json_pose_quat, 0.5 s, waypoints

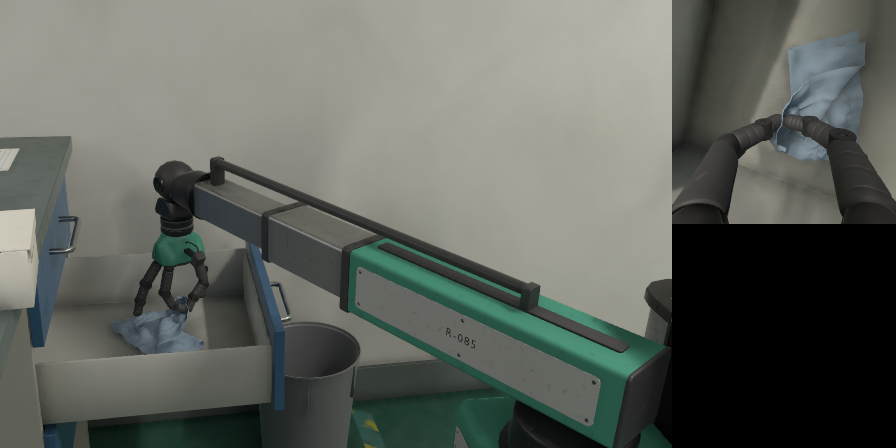R 509 -671 469, 0 0 -100, 86 50 0, 0, tips 18 -7 146, 18 7 143, -18 79 144, -18 -55 147. Camera 459 675 1180, -17 -91 -38, -99 16 4
{"arm": {"position": [0.509, -0.671, 0.469], "rotation": [0.001, -0.499, -0.867, -0.001], "gripper": 0.000, "thumb": [0.018, -0.007, 0.146], "index": [0.018, 0.007, 0.143], "middle": [-0.018, 0.079, 0.144], "ring": [-0.018, -0.055, 0.147]}}

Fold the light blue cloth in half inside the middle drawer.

{"arm": {"position": [0.509, -0.672, 0.479], "rotation": [0.125, -0.493, -0.858, -0.071], "thumb": [0.019, 0.005, 0.140], "index": [0.018, -0.002, 0.139]}}
